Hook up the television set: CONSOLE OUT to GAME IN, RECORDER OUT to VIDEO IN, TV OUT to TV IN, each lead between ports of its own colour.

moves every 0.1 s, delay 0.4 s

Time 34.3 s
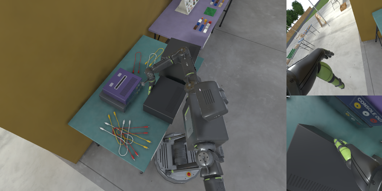C559 R530822439567555451455583532031t555603576i527644597m504654602r482646597l459625582e578742475 L496742205501600501600499501096t515512623i521394624m504394625r487393622l472396602e587731207

R524498485t505496503r500494507l499481517
Rt504496503
Rl499480517
Rt505496503r500495505
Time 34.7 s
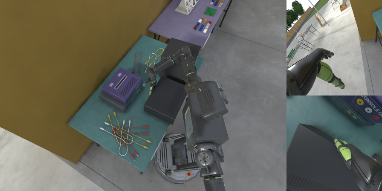C559 R533821437567556451454583532030t554604575i527644597m504654601r481645597l459625582e580741475 L496742205501600501600499501096t515512623i521394624m504394625r487393622l472396602e587731207

Rt506496502l500479517
Rt507496502l500479517
Rr501494505l500479517
Rt506497501l500479517
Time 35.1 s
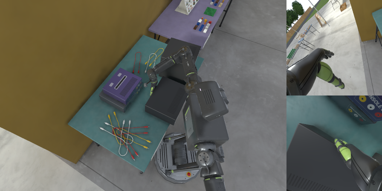C559 R534822437567556451454583532030t553604575i527644597m504654601r481645598l459624583e580740475 L496742205501600501600499501096t515512623i521394624m504394625r487393622l472396602e587731207

Rr501495505
R516498488l500478517
R518498488t504498500
R519498487t503499500l500478518
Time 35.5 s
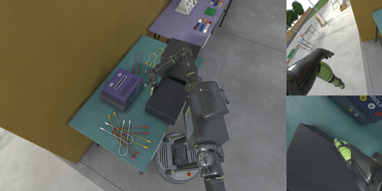C559 R535822437567556451454583532031t555603576i527644597m504654601r482644598l459624584e580740475 L496742205501600501600499501096t515512623i521394624m504394625r487393622l472396602e587731207

R520499486r501494506
R521499485t502498501
R523499484t500499502r501494506
R524499484
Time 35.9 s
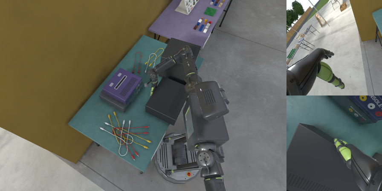C559 R535822437567556451453583532031t555603575i527644597m504654601r482644598l459624584e581740475 L496742205501600501600499501096t515512623i521394624m504394625r487393622l472396602e587731207

R525500483t501498503r502494507
R526500483t498499503l501477519
R527500483l501476519
R527500483t499498504r502495506
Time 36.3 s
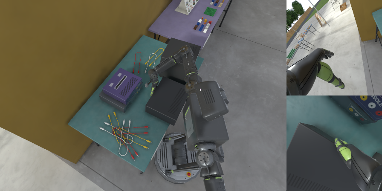C559 R536822436566557452453582532029t553605573i527644597m504654601r482644598l459624583e581739475 L496742205501600501600499501096t515512623i521394624m504394625r487393622l472396602e587731207

R527500483t498498504
R527500482r503495505l502475519
R527500482t498498505r503496505
R527500483t499498505
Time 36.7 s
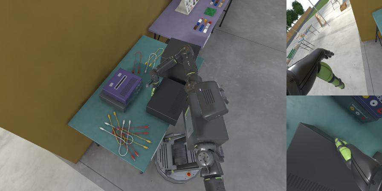C559 R538822435566558452452582532029t553605573i527644597m504654601r482645598l458624583e583738475 L496742205501600501600499501096t515512623i521394624m504394625r487393622l472396602e587731207

R526500483r503494506
R525500484r503491508l503476518
Rt497498504r503492507l503476518
R518502488t497498504r503496503
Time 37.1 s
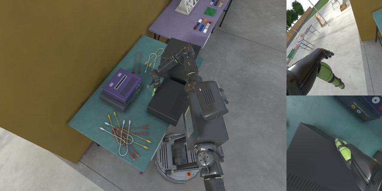C559 R539822433566558452452581532029t552605573i527644597m504654601r482645598l458624583e584737475 L496742206501600501600499501096t515512623i521394624m504394625r487393622l472396602e587731207

R513503491t496499504r502497503l504477518
R509504493t496500503r502497503l504477517
R505505496r502496503
R501504498t498499501r501498502
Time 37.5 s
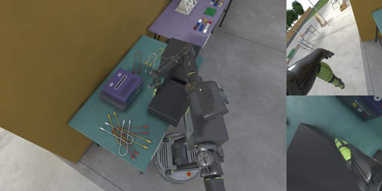C559 R541822433566558452452582532030t553605575i527644597m504654601r483643599l458623585e584737475 L496742205501600501600499501096t515512623i521394624m504394625r487393622l472396602e587731207

R498499499t503499500l504479514
R497487500t506500497r498503498l504483512
R496472500r498504496
R497457500t503501497r498504496l504488508
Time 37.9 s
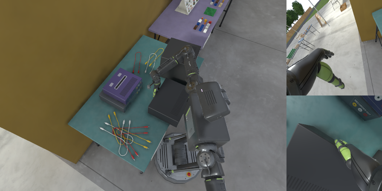C559 R540823434567557452453582533030t550604578i527644597m504654601r484640602l459619588e582739475 L497742205500600501600500501096t515512623i521394624m504394625r487393622l472396602e586732207

R500449500l503492505
R502446499l502496503e513492501
R500447500t501500500l499510493e511496501
R499450501l497515489
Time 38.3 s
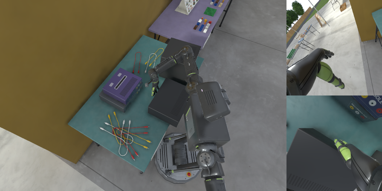C559 R537818435568554450456584531031t554604576i527644597m504654601r483642600l462610597e581739475 L497743205500600501600500501096t515512623i521394624m504394625r487393622l472396602e586732207

R499455502t501500500l497513490
R500462501l497509492
R501471500t499500500l498506494
R501485500
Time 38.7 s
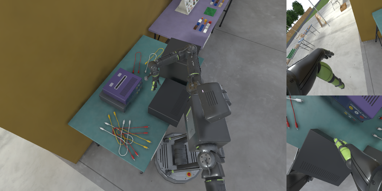C559 R536793435567554449457584532030t557604574i527644597m504654601r482645598l464610597e587735475 L497743204500600501600500501096t515512623i521394624m504394625r487393622l472396602e585732207

R500495500
Rl500501499
Rl500499500
Rl500499500
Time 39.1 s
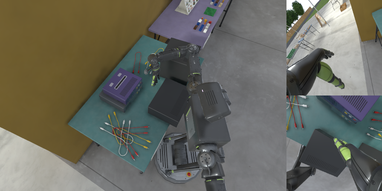C559 R537779435567554449457584532031t557604574i527644597m504654601r482645598l460622587e587735475 L497743205500600501600500501096t515512623i521394624m504394625r487393622l472396602e585732207

hold
Lm500503500
Li498500500m500520498r500513502l500503502
Li496500500m500547483r501546492l502524507
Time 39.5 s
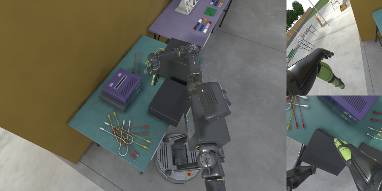C559 R536778435568553449457585532031t556604574i527644597m504654601r482645598l460622586e587735475 L497743205500600501600500501096t515512623i521394624m504394625r487393622l472396602e585732207

Li495500500m502555459r502561468l506556494
Lm503538455r502548450l507560465
Li498500500m502514469r502520459l504536454
Ll501507468
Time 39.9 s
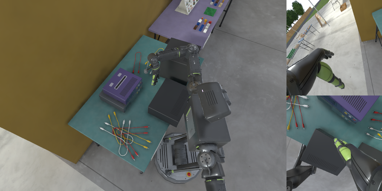C559 R536778435568553449457585532031t556604574i527644597m504654601r482645598l460622585e587735475 L497743205500600501600500501096t515512623i520394624m504408624r488402623l472398604e585732207

Lm500500496l500499487
Lt500498501i500502501r500499495l501499495
R501487499501500502500 L499495503500499500500t500488501i500511501
R503470496502499505500 L498491507501498500500i500512501
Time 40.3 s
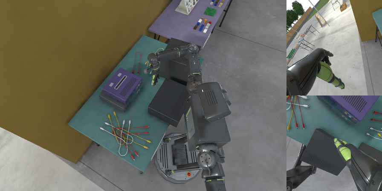C559 R536778435568553449457585532031t556604574i527644597m504654601r482645598l460622585e587735475 L497743205500600501600500501071t515512623i516396624m506456578r490461576l479463574e585732207

R505459492503497509500 L493501519501497500500t500487501i500512498
R506454488504496512500 L488517531502495500500i500512488r500500499
R504459486504496514500 L486528538502494499500t500497497i500514483
R501468486503495516500 L486533540502494500500t500494493i501511486
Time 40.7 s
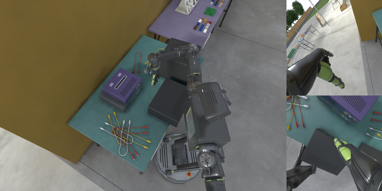C559 R537776435567554449456584532031t556604574i527644597m504654601r482645598l460622585e587735475 L497742205500600501600500501067t515509624i515399625m506456574r490460567l479461560e584733207

R496478486501494516500 L485534540501495500500t500490485i501510494
R492485486501494516500 L485534539501496500500t500490484i501510498
R489491487500494516500 L485534538502497500500t501490489i501505500
R488495488499494516500 L485534537502496500500t501490495i501505500e478519502
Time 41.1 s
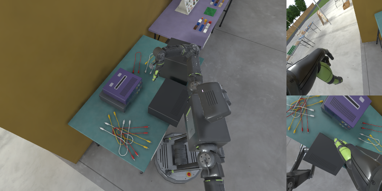C559 R538757430557570457438571535031t556604574i527644597m504654601r482645598l460622585e588734475 L492750219501600503600499509042t515495624i516421611m506456574r490460566l479461560e582735207

R487497489499494516500 L485534538501496501500t501490499i500504500
R486498489499494516500 L486533538501497501500t500498499i500503499l500500499
R483499491498493515500 L486534538502497500500t500504500i500501500
R481498493497493515500 L486533538501496500500t500498500i500501500
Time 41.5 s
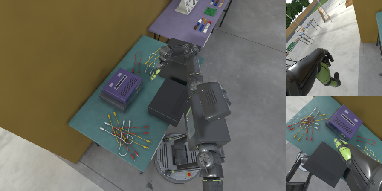C559 R534752424541583463420552529031t556604574i527644597m504654601r482645598l460622585e588734475 L485765236501600506599498516023t516482607i517431608m506456574r490460566l479461560e574743208

R476497496496493515500 L485533537501496500500
R471496500495493515500e504503501 L485534538501497500500
R465494507495493514500 L486534537501497500500t501496500
R459492512495493513500 L486534538501496501500t501495498i501506498m500500498r500500499l500500499
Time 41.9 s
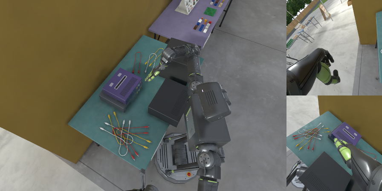C559 R527752420526590466408535521031t556604574i527644597m504654601r482645598l460622585e590734475 L480779251501600507598498520017t517478606i517434607m506456574r490460566l479461559e564751210

R461492514496494511500 L486534538501496501500t500501500i500501500m500500499
R468493512496495510500 L485533537502497500500t500501500i500499500m500500501r500500501l500500501
R481495507497497507500 L486533537502497500500t500500501r500500501
R494498502 L487533537501496501500m500500501
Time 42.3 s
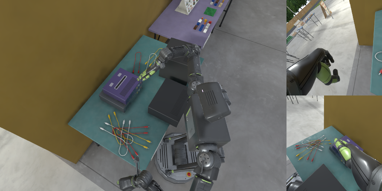C559 R511749421508592462401512507031t556604574i527644597m504654601r482645598l460622585e589735475 L472796270500600509597497526012t517473607i517435608m506456574r490460566l479461559e548768222

L487533537501496501500t500499500
L486534537501496501500
L486534537502496501500e485517535
L486534537502495501500
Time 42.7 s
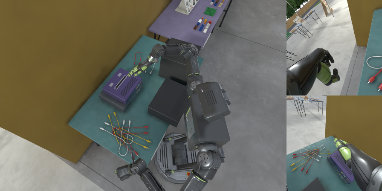C559 R499747425500591458400500500031t556604574i527644597m504654601r482645598l460622585e586735475 L466811288500599511595497531011t517472607i518435607m506456575r490460566l479461560e539779235

L487535532501495501500
L491536525501496500500
L494533516
L497528508501498501500
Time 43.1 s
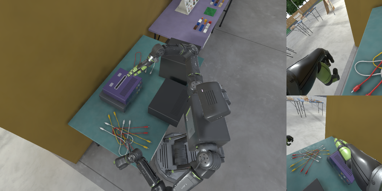C559 R499747426500591458400500500031t556604574i527644597m504654601r482645598l460622585e586735475 L460827305499599512593497537010t517471606i518435607m506456575r490460566l479461560e533788251

L500517502
L501507500
hold
hold
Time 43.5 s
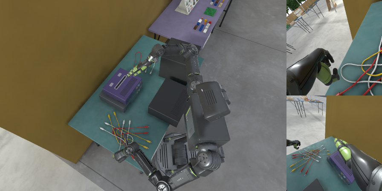C559 R499747426500591458400500500031t556604574i527644597m504654601r482645598l460622585e586735475 L456840315498599513591496541010t517471606i518435607m506456575r490460566l479461560e532792260

hold
hold
hold
R502498498 L501498498
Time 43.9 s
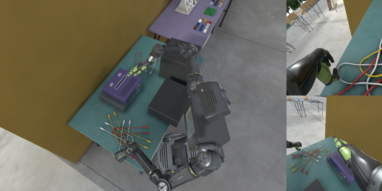C559 R499747426500591458400500500031t556604574i527644597m504654601r482645598l460622585e586735475 L456845316497599514591497542010t517471606i518435607m506456575r490460566l479461560e533794262

R502498497 L501497498
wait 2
L501499499
hold
L499501503
L496503509
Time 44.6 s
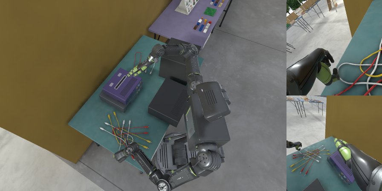C559 R499747425500591458400500500031t556604574i527644597m504654601r482645598l460622585e586735475 L456845315497599514591497542010t517471606i518435607m506456575r490460566l479461560e533794262

L495506512
L496509512e495500512
L498510507501500500500
L500509502
L501508499
L501506499
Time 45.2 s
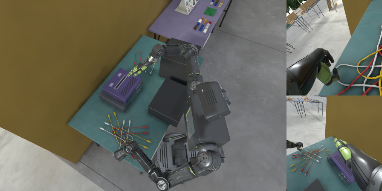C559 R499747425500591458400500500031t556604574i527644597m504654601r482645598l460622585e586735475 L454847319497599514591497542010t517471606i518435607m506456575r490460566l479461560e531794267

L501503500
L501501500
hold
hold
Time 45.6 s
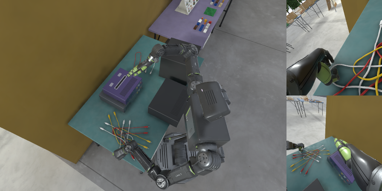C559 R499747425500591458400500500031t556604574i527644597m504654601r482645598l460622585e586735475 L453851321498599514591496542010t517471606i518435607m506456575r490460566l479461560e531795268

hold
L501500499
L501501499
L501502499
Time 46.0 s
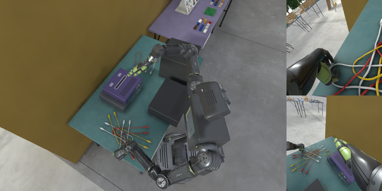C559 R499747425500591458400500500031t556604574i527644597m504654601r482645598l460622585e586735475 L453852321498599514591496542010t517471606i518435607m506456575r490460566l479461560e531795268

L501502499
L500502499
L500502499
L501502499
L501503500
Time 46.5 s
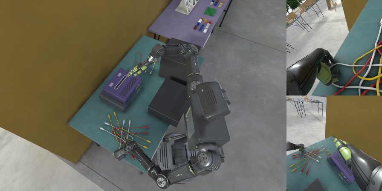C559 R499747425500591458400500500031t556604574i527644597m504654601r482645598l460622585e586735475 L453853321498599514591496542010t517471606i518435607m506456575r490460566l479461560e532795269

L501499499i499499501
Li499499502
hold
hold
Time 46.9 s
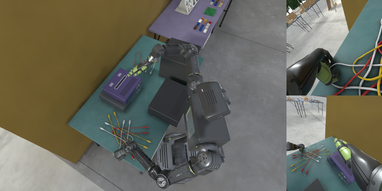C559 R499747425500591458400500500031t556604574i527644597m504654601r482645598l460622585e586735475 L453854321497599514591497542010t517471606i518436607m506456575r490460566l479461560e532796269

Li499498501
hold
Lt500495500i500504501
hold
Li500505500
Li501505500
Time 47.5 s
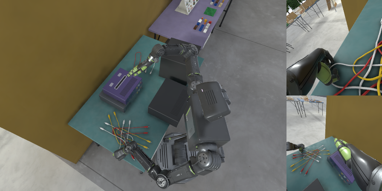C559 R499747425500591458400500500031t556604574i527644597m504654601r482645598l460622585e586735475 L453854321497599514591496542010t517471606i518435608m506457574r490460566l479461560e532796269

Li501505500
Lt500498500i500505500
Lt500497500i500505500
L501500500t500497500i500505500
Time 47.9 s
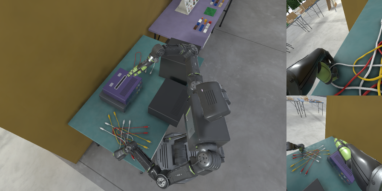C559 R499747425500591458400500500031t556604574i527644597m504654601r482645598l460622585e586735475 L453854321497599514591496542003t517466606i518440608m506457574r490460566l479461560e532796269

Lt500497500i500504500
Lt500497500i500504500
Li501504499
Lt501495500i501505499
